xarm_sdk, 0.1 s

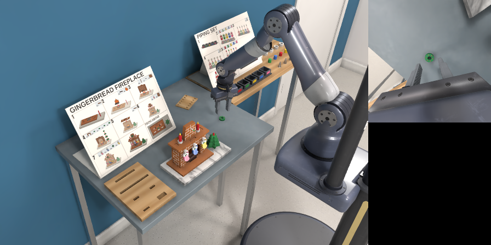R 528 34 56, 0 0 -100, 31 95 0, 44. Base. Camera -286 1085 1060, 55 -54 -63, -70 -71 0
arm.set_servo_cartesian([528.1, 33.7, 55.9, -180.0, 0.1, 162.2])
arm.set_gripper_position(337)
base.move(0.0, 0.0, 0.0)

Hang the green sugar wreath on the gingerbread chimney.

arm.set_servo_cartesian([527.6, 33.3, 51.7, -179.9, 0.1, 162.3])
